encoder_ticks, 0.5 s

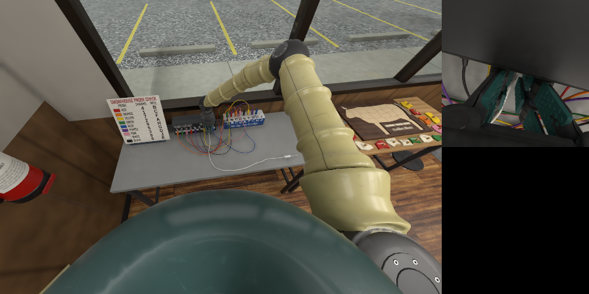R joints 100 8 40 79 -64 -46 52, 809 8 47, -1 0 -100, 6 -100 0, 12. Torso joints 810. Base. Head -6 55. Camera 120 -8 827, 57 -6 -82, -10 -99 0
3184,2137,2502,2945,1323,1520,2643,12,810,0,0,2048,1983,2677

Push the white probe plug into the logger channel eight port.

3189,2134,2497,2949,1317,1529,2652,27,810,0,0,2048,1981,2676
